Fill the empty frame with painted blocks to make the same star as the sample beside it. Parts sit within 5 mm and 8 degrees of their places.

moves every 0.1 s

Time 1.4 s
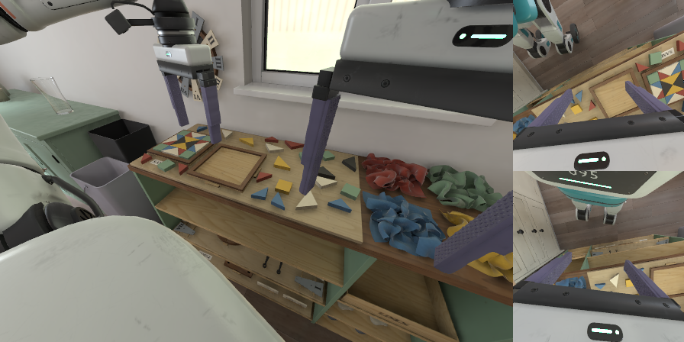C539 R530545277500600500426500568128e580490223 L465552346499600500426500568128e402504309 E542539

hold
hold
L500501500500500499500
L499503501499499498500
L498505502499498497500e494507499
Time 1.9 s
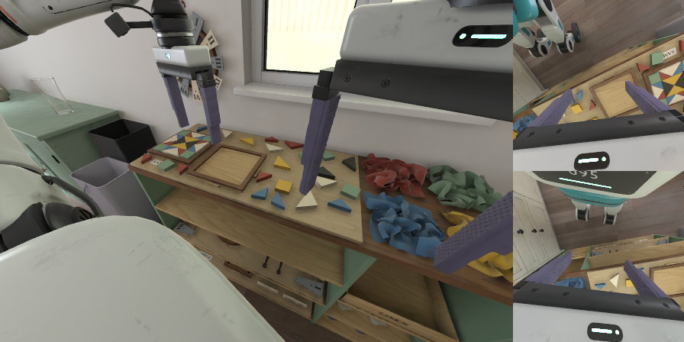C539 R530545277500600500426500568128e580490223 L464553346502600499426502567128e402505309 E542539

L497506502498498496500e492509498
L498508501498498494500e490512498
L499511502497498493500e489516500
L500513502497498492500e489520501
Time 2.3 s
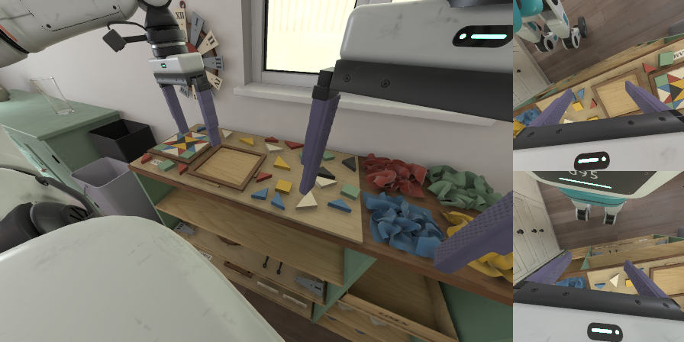C539 R530545277500600500426500568128e580490223 L464557347511599495424511564128e398510309 E542539

L503515501496498491500e489522501
L506516500496498491500e491524503
L510517500496499490500e493527505
L514518499495500489500e495528506
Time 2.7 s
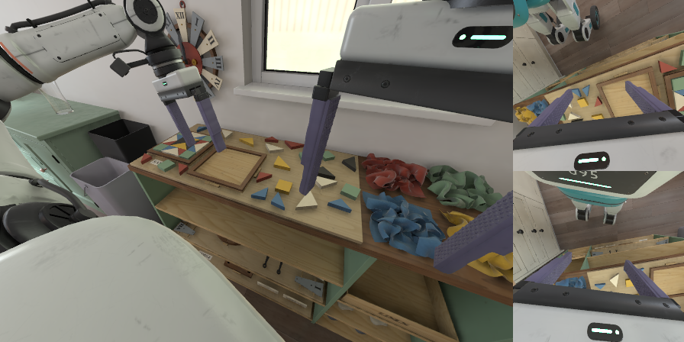C539 R530545277500600500426500568128e580490223 L467564347526596489426527562128e393521310 E542539

L520519497494501489500e498530509
L526518495494502489500e502531512
L531517493495504489500e505532514
L536515491495506490500e510529516
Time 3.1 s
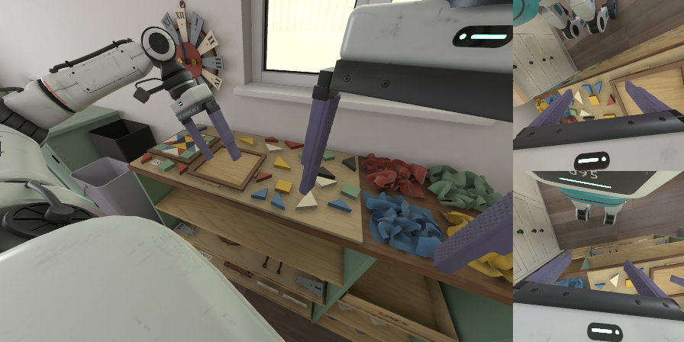C539 R530545277500600500426500568128e580490223 L479572344541589480435544562128e394535315 E542539

L540512488495508490500e515525519
L542510485496509491500e518523520
Re501499500 L542506484498510493500e522518520
L539504485500511495500e524511521
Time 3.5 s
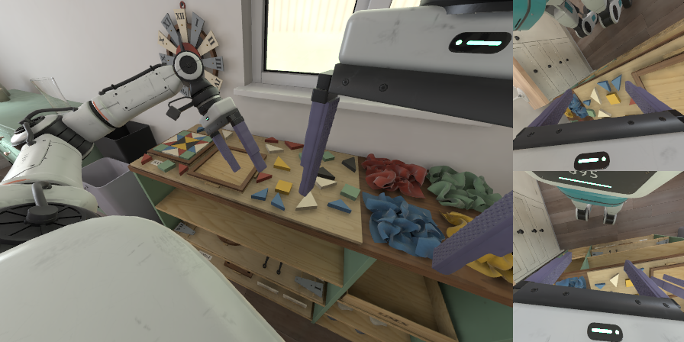C539 R530546277500600500426500568128e581490223 L497576338547582469450554567128e402545323 E542539

L535502487502512497500e526506520
L528502489504513500500e526500519
L520502494507513502500e524494516
L513501500509513504500e523491514
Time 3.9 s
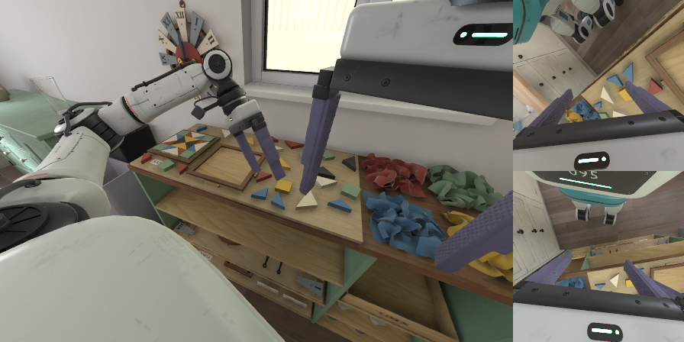C539 R530545277500600500426500568128e580490223 L508577334540585466464548580128e414545331 E542539

Re501500500 L507500504510512506500e523487512
L502499508511512507500e521485509
L499496511511511508500e520484508
L497494513511510509500e518480506
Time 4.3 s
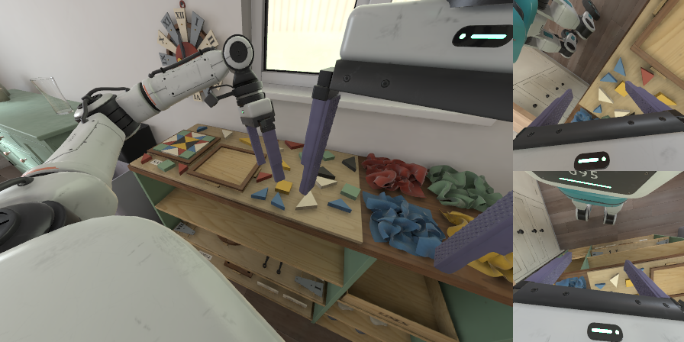C539 R530545277500600500426500568128e580490223 L509576338524594475475531592128e423539336 E542539

L495493514511508509500e516479504
L494491514511507508500e513480502
L493490514510507508500e511481501
L493490513509505508500e510482500
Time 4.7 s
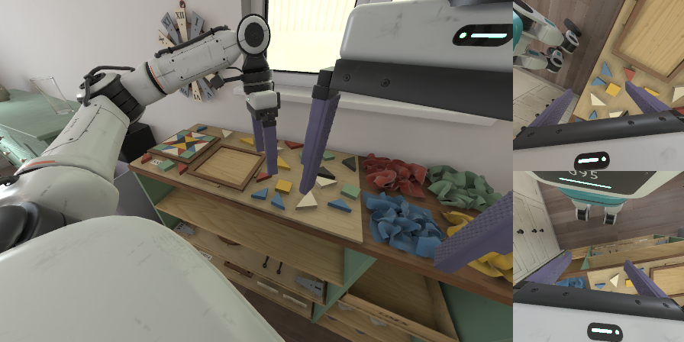C539 R530545277500600500426500567128e580491223 L506572344510599488483513598128e429531337 E542539

L494490512508504507500e508484499
L494490511507503506500e507487499
L495491509506502505500e506488499
L496493506505502504500e502490498
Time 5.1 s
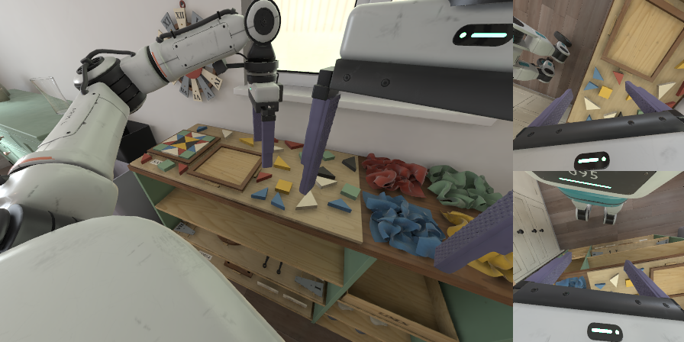C539 R530545277500600500426500567128e580490223 L504568348502600498486502599128e433524336 E542539

L497495504
L498498502501501501500
hold
L500500500
hold
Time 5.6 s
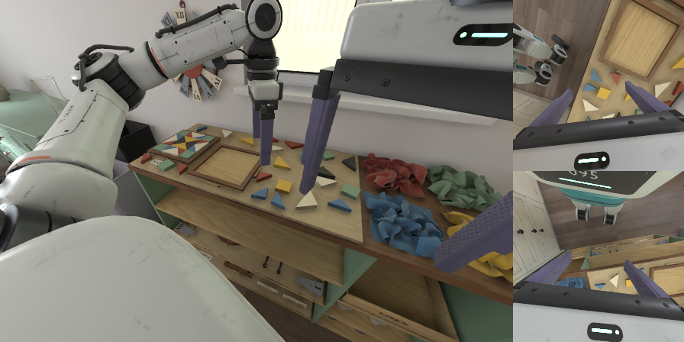C539 R530545277500600500426500568128e580490223 L503567349500600500488500599128e433523336 E542539

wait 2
B500500505
B500500512
B500500521
L499500501 B500500529
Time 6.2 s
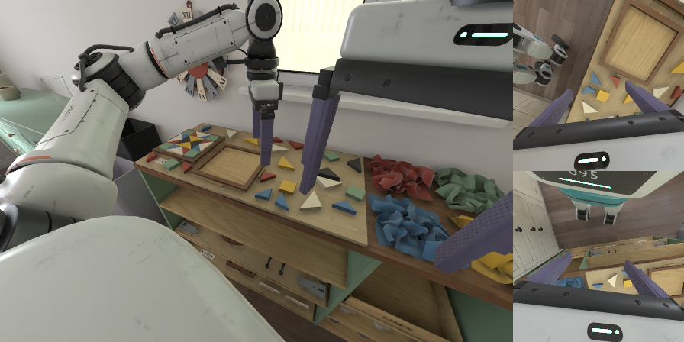C539 R530545277500600500426500568128e580490223 L503567349500600500488500599128e433523336 E542539

B500500537
L499500500500499500500 B500500544
R499500500 B500500550
B500500556
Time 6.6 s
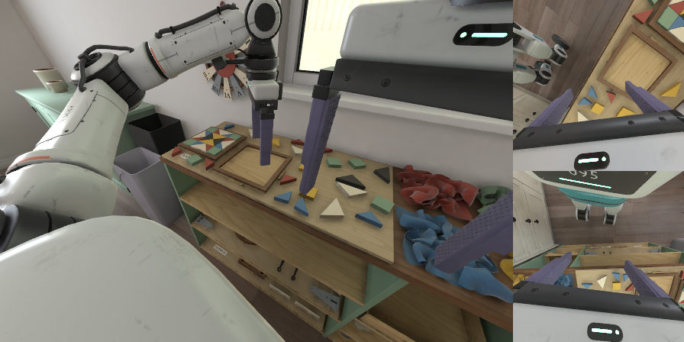C539 R530545277500600500426500568128e580490223 L503567349500600500487500599128e433523336 E542539

B500500563
L499500500 B500500568
B500500572
B500500576
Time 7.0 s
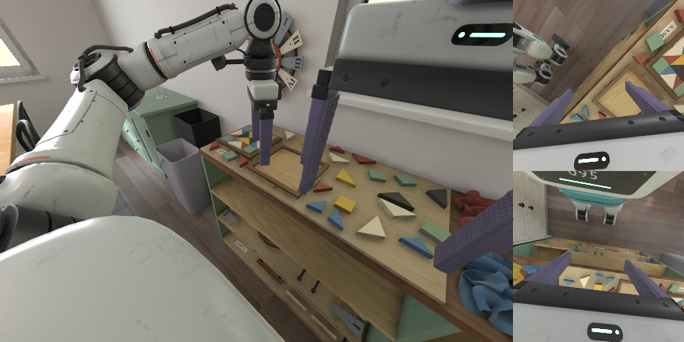C539 R530545277500600500426500568128e580490223 L503567349500600500487500599128e433523336 E542539

R500500501 B500500579
B500500581
B500500582
B500500582
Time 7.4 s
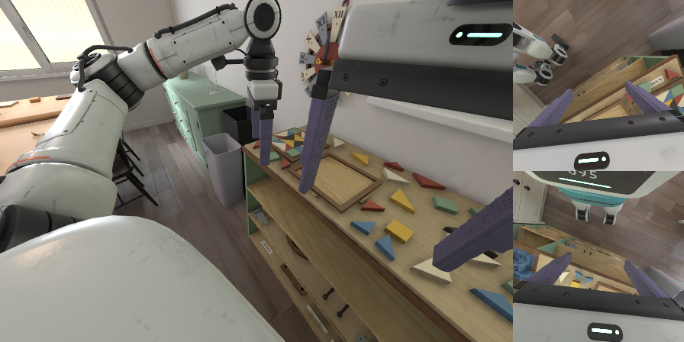C539 R530545277500600500426500568128e580490223 L503567349500600500487500599128e433523336 E542539

B500500582
B500500580
B500500578
B500500576
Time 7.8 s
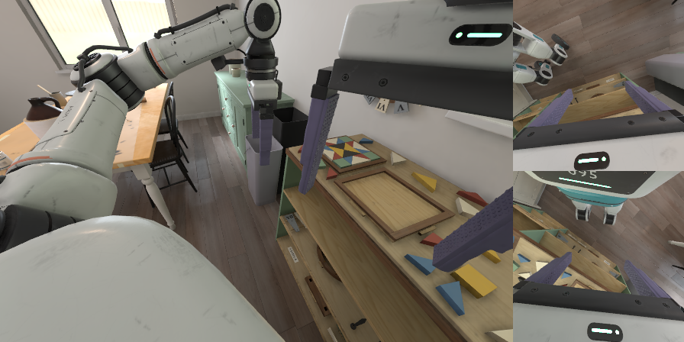C539 R530545277500600500426500568128e580490223 L503567349500600500487500599128e433523336 E542539

B500500572
B500500568
B500500562
R500500499 B500500557
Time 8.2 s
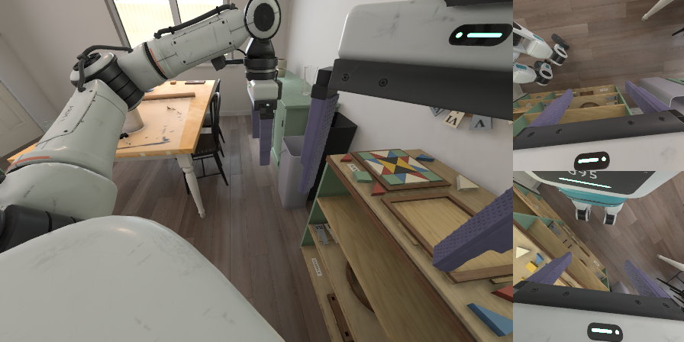C539 R530545277500600500426500568128e580490223 L503567349500600500487500599128e433523336 E542539

B500500550
L501500500 B500500544
B500500536
B500500528
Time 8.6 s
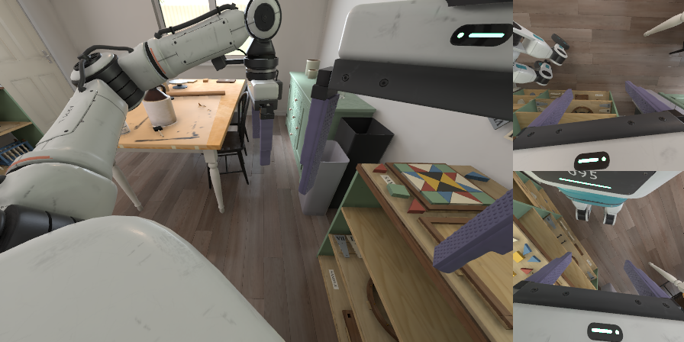C539 R530545277500600500426500568128e580490223 L503567349500600500487500599128e433523336 E542539

R501500500 B500500520
B500500513
L501500500 B501500505
B507500500
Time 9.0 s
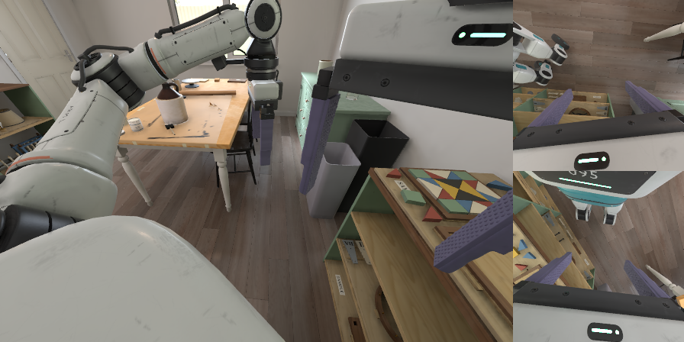C539 R530545277500600500426500568128e581490223 L503567349500600500487500599128e433523336 E542539

L501500500 B519500499
B532500500
B543500500
B552500500
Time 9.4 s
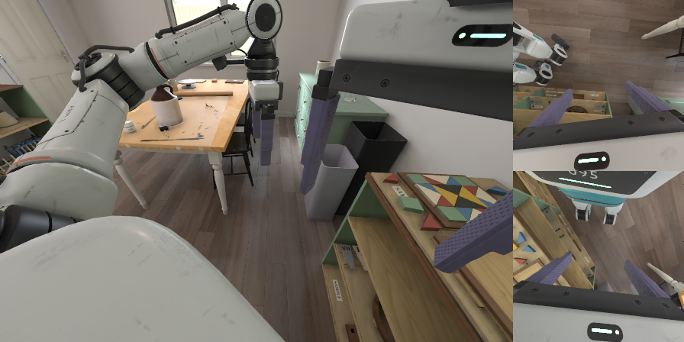C539 R530545277500600500426500568128e581490223 L503567349500600500487500599128e433523336 E542539

B559500500
B562500500
B563500500
B562500500
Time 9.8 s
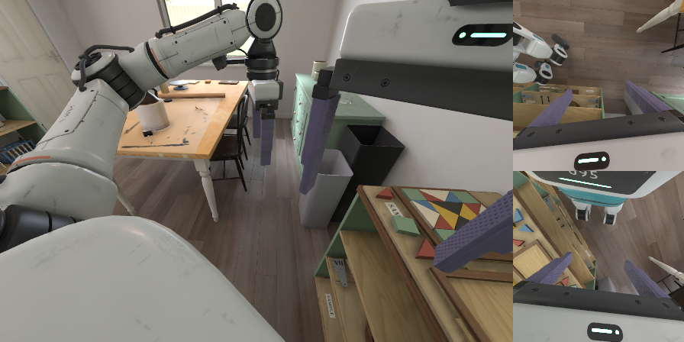C539 R530545277500600500426500568128e580490223 L503567349500600500487500599128e433523336 E542539

B558500500
B551500500
B541500500
B530500500
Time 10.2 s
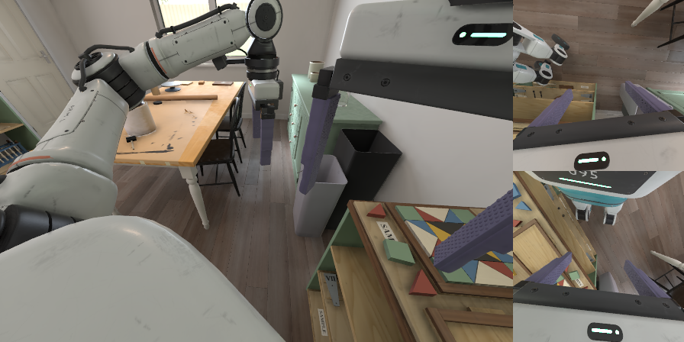C539 R530545277500600500426500568128e580490223 L503567349500600499487501599128e433522336 E542539

B519500500
B507500499
B500500494
B499500485
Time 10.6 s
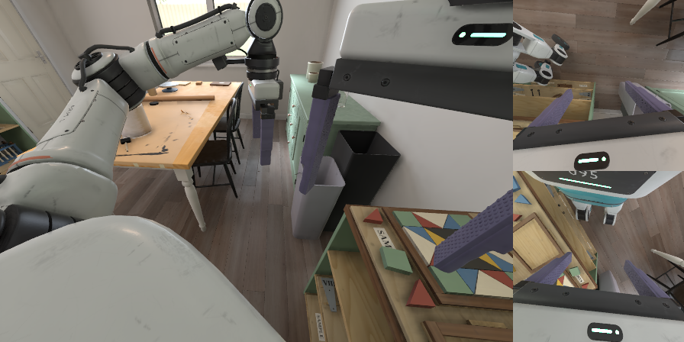C539 R530545277500600500426500568128e580490223 L503567349500600499487501599128e433523336 E542539

B500500474
L502501501 B500500464
R501500499 L502500500 B500500455
L501499499501501500500 B501500447
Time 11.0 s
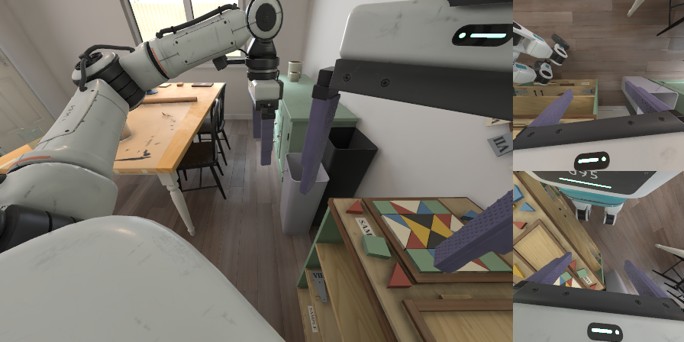C539 R530545277500600500426500568128e581490223 L503567349500600500487500599128e434523336 E542539

B501500439
B500500433
R501500500 B500500428
L500500499 B500500424
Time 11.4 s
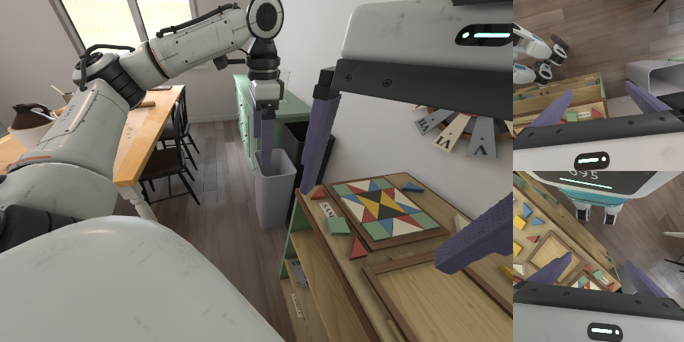C539 R530545277500600500426500568128e581490223 L504567349500600500488500599128e434522336 E542539

L501500500 B500500421
B500500420
B500500421
B500500422
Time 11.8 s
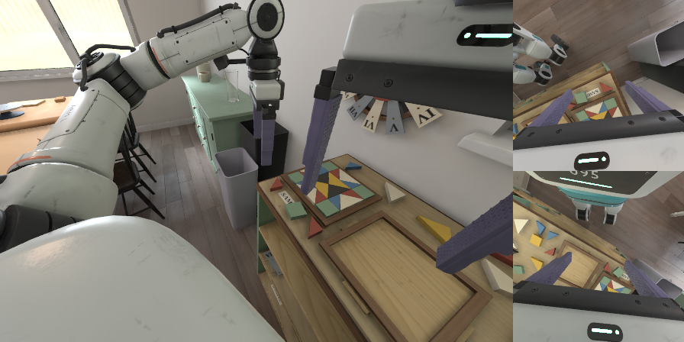C539 R530545277500600500426500568128e581491223 L504567349500600500488500599128e434522336 E542539

B500500425
B500500430
B500500435
B500500442
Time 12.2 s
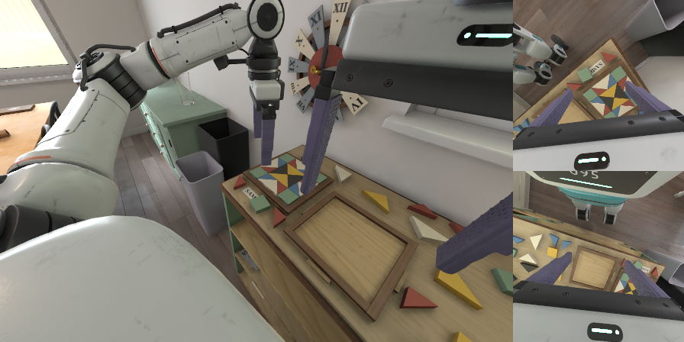C539 R530545277500600500426500568128e581491223 L504567349500600500488500599128e434522336 E542539

L499500500 B500500449
R499500500 B500500458
B500500467
B500500478
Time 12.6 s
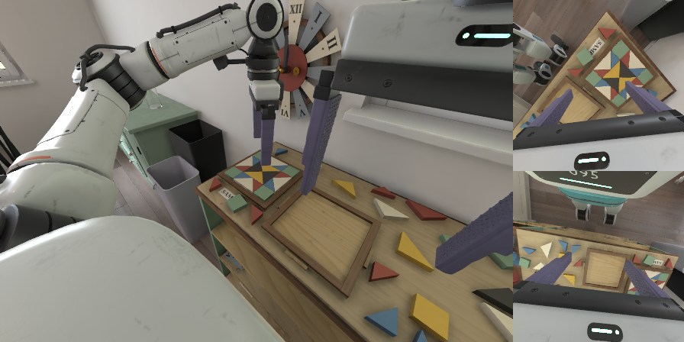C539 R530545277500600500426500568128e581491223 L503567349500600500488500599128e433522336 E542539

L499500500 B500500488
R499500501
hold
R500500500
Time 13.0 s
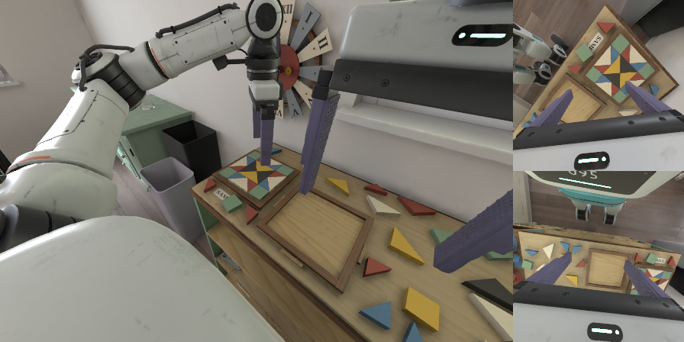C539 R530545277500600500426500568128e580490223 L503567349500600500488500599128e433523336 E542539

L500500500
hold
hold
E499501
E485507
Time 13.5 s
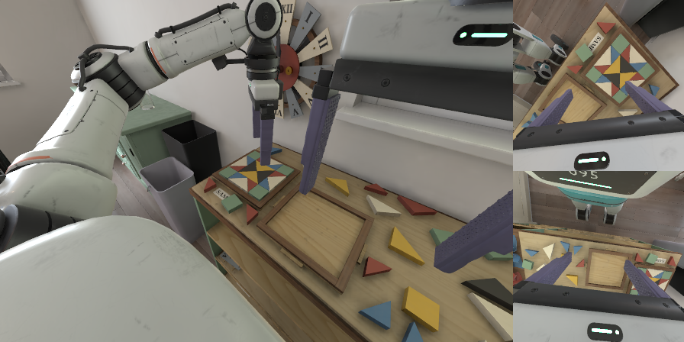C539 R530545277500600500426500567128e581490223 L503567349500600500487500599128e433522336 E542539

E462518
E443527
E442528
E460520
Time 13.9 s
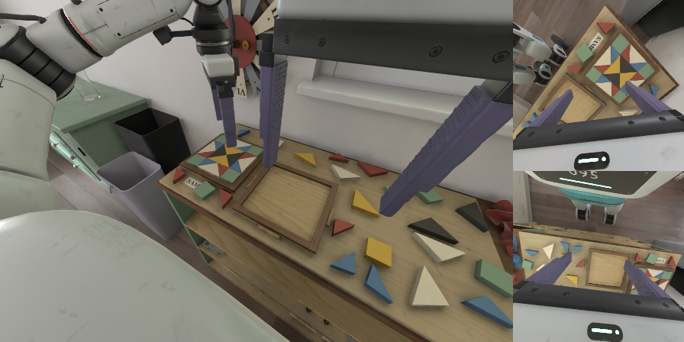C545 R518542283500600500413500550128e579488241 L477564348500600500466500594128e411520320 E529545

hold
hold
hold
hold
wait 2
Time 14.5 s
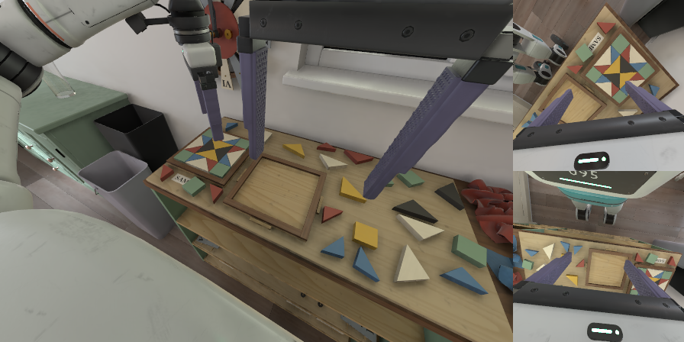C546 R516542284500600500411500546128e579488245 L471564347500600500462500593128e407520316 E527546

R505503501500502500460 L505502499500498500460
R511507503500506500460 L512504497500495500460
R522513506499511501460 L523508494500490500460
R531518509499515501500 L533511492500485500500
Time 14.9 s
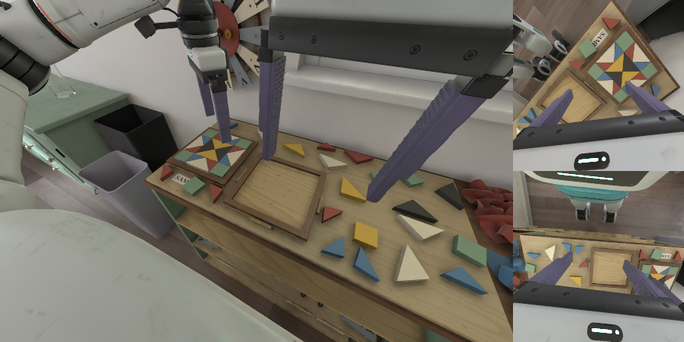C546 R521545285500600500416500554111e583489244 L477565345500600501455500589118e410519318 E527546

R539523511499519501460 L542514490500481500460
R543526512498521501473 L547516488500479500467e533494511
R545527513498522501500 L549516488500478499500e536493510
R546528513499523501500 L549516488500477499500e538496509
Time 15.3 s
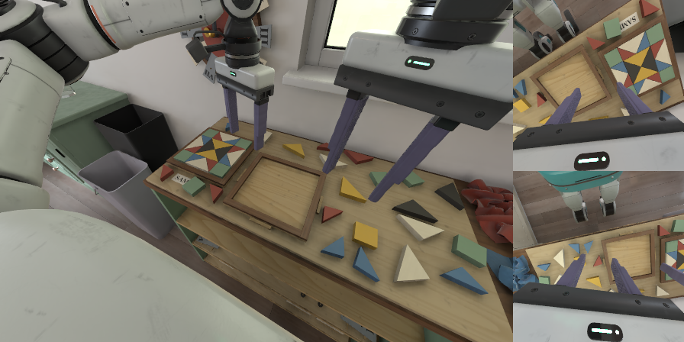C547 R539556290497600498436500577063e595495241 L496572340499600501430499571078e425517322 E527546

R545527512500523501500 L548517488500478499500e540497507
R545527512499522501500 L549516488500478499500
R545527513499522501500e519513489 L549516488500478499500
R546528513500523501500 L549516488500478499500
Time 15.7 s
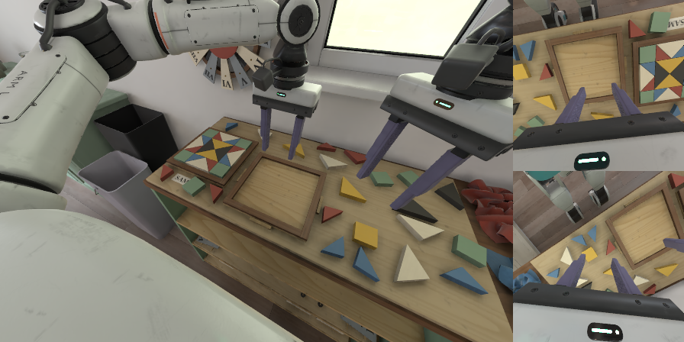C546 R559568296494600497466500594063e605502235 L517579335499600500410499544063e444516325 E527546

R546527513500523501500 L548516488500478499500
R545527513500522502500 L548517487500478499500
R545527513500522501500 L548517488500477499500
R545527513501522501500 L549516488500477499500e548505488
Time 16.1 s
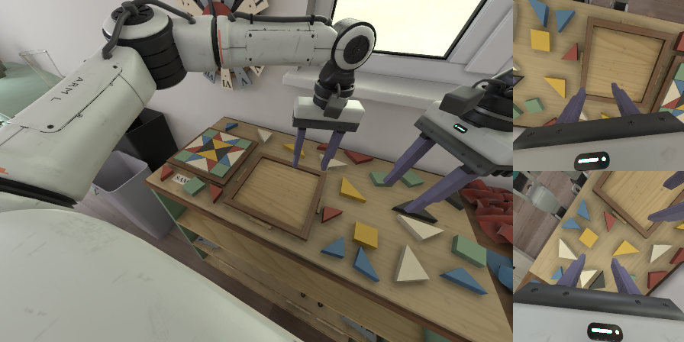C547 R579580301491600500500500600063e612509232 L538587329499600500401499511063e464519323 E527546

R545527513501523501500 L548516488501478500500e548507484
R545526513501522501500 L548516488501479499500e547511482
R540524512501520501500 L543515489500481499500e543511480
R534521510500517501500 L537512491500483499500
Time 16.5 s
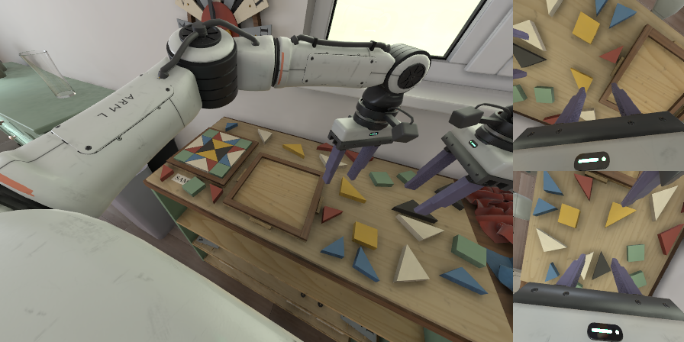C547 R598592306489599503532500595063e616516230 L559594324499600500402499480063e485523314 E527546

R524514507501512500500 L526508494501488499500
R515509504501507500500 L515505497501493499500
L507502499500497499500
R501501501500501500500
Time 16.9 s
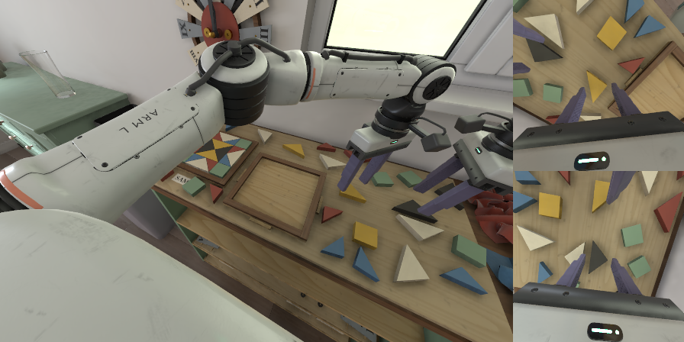C546 R605596308489599505544500590063e617519230 L567596322499600500406500467063e493526309 E527546

L500500500500500500500
hold
hold
hold
L499506501
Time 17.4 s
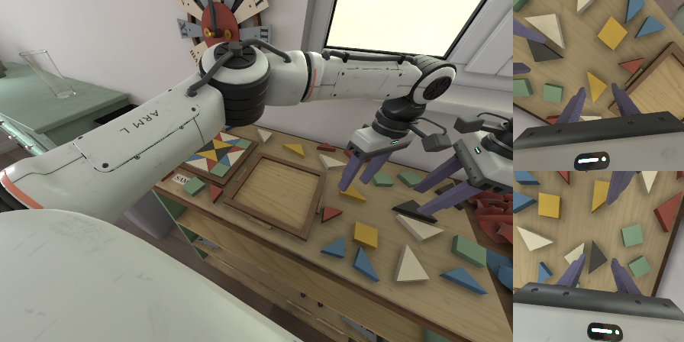C546 R605596308489599505544500590063e617519230 L567596322499600500406499467063e493526309 E527546

L499513502
L499516502
L499515502
L499511501
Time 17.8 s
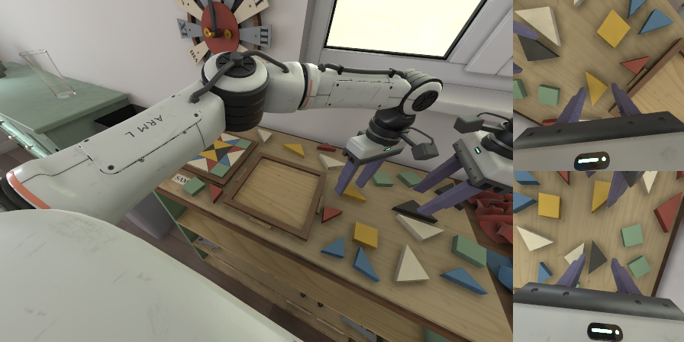C547 R605596308489599505544500590063e617519230 L566602323499600500406499467063e493529310 E527546

L500506500500500500479
L501502500
hold
L500500500
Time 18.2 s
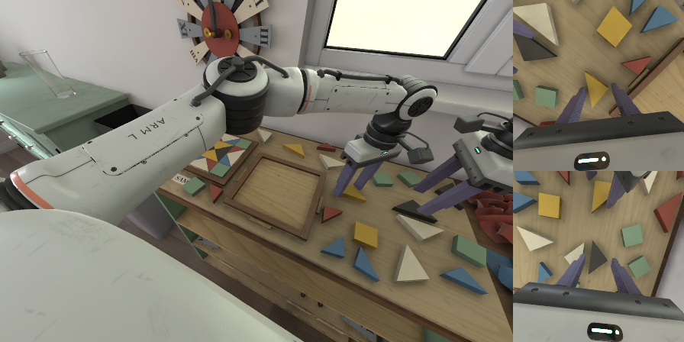C546 R605596308489599505544500590063e617519230 L566604323499600500406499467063e493530310 E527546

hold
hold
L500499500
L500494500
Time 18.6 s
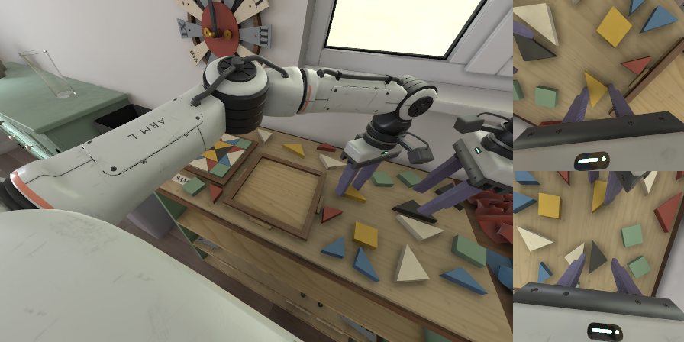C546 R605596308489599505544500590063e617519230 L566603323499600500406499467048e493530310 E527546

L500488500
L499483500500499500500
L496481500500498500500
L488485502500495500500e487487507
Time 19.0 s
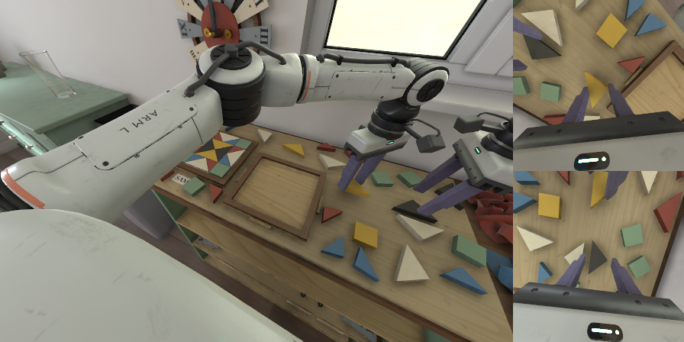C546 R605596308489599505544500590063e617519230 L565596323500600500406500465048e492527310 E527546

L478491504500490500500e478486513
L468496506499485500500e467487518
L459499507499481500500
L455500508500479500500
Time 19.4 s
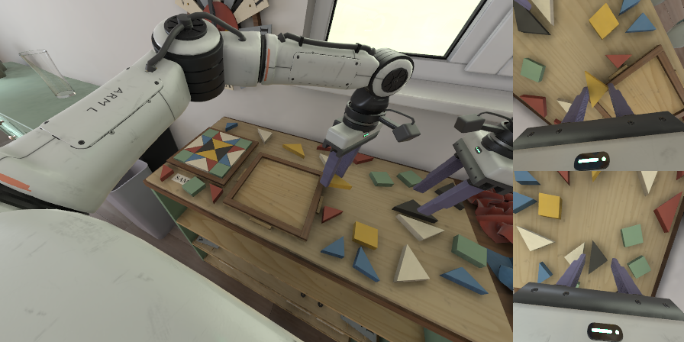C547 R605596308489599505544500590063e617519230 L550595326500600500418500443048e478521318 E527546

L453501508500478501500
L453500508499478501500
L453501508499479501500e456493509
L457502508499481501500e460493505
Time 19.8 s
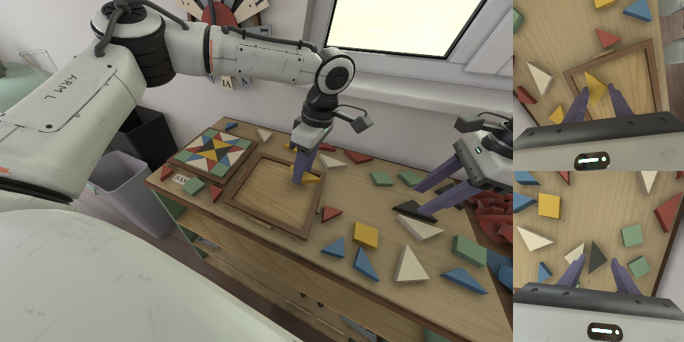C547 R605596308489599505544500590063e617519230 L530595330500600500440500420048e458518324 E527546

L464504506499483500500
L475504504500488500500
L485503503500493501500
L493501501500497501500
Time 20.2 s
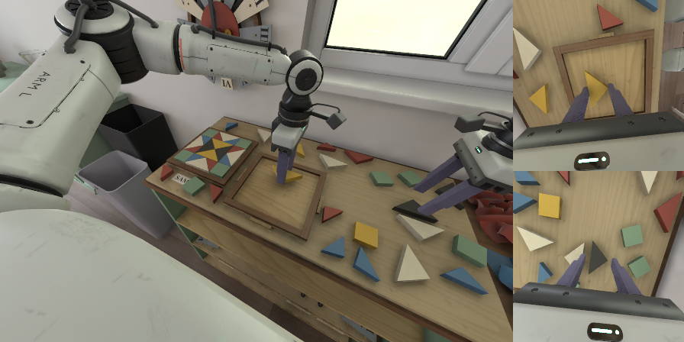C546 R605596308489599505544500590063e617519230 L520596331500600500453500411048e447517325 E527546

hold
hold
hold
R500504501 L499500501500499500500
R500509501 L498501502
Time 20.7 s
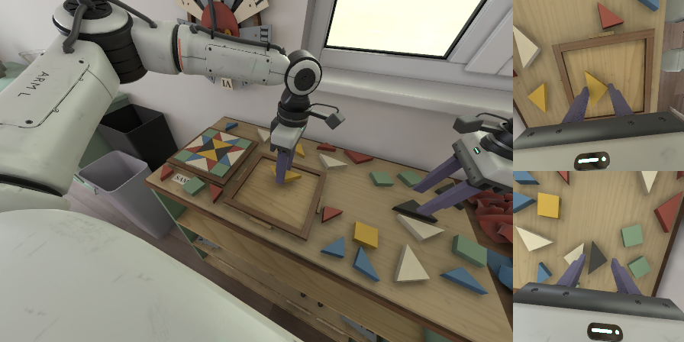C546 R605597309489599505544500590063e617520231 L519596332500600500454500411048e446517325 E527546

R500511501 L498502502
R500511501e499501503 L499503500
R500510501 L500506500
R500508501 L500508500
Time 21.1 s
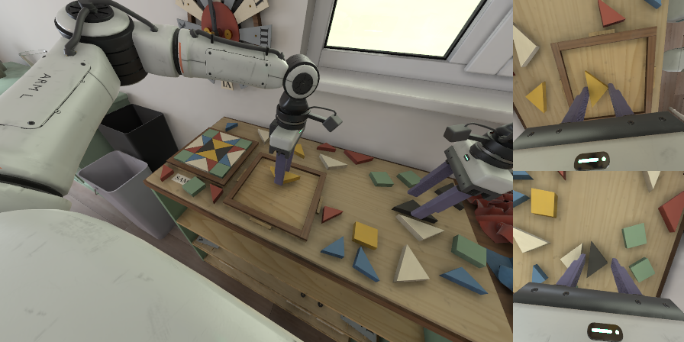C546 R605602309489599505544500590063e617521232 L519598332499600500454500411048e446518325 E527546

R500507500 L500510500
R500504500500500500480 L500509500500500500510
R500502500 L500506500500500500508
hold
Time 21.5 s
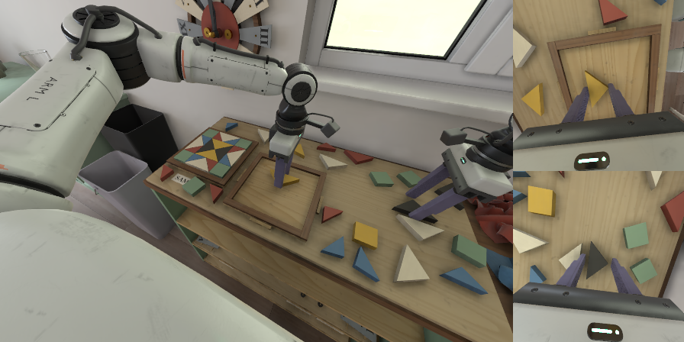C546 R605603309489599505544500590063e617522232 L519601332499600500455500411048e446519326 E527546

hold
hold
hold
R500499500 L500499500
R500494500 L500496500
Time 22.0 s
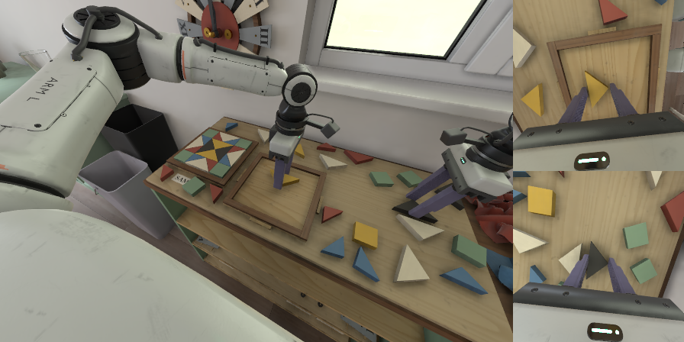C546 R605603309489599505544500590048e617522232 L519602332499600500454500411056e446519325 E527546

R500488500 L498492500
R498483500 L491488501500502500500
R497481500500501500500 L486486501500504500500
R498487501e501501498 L490491501500503499500
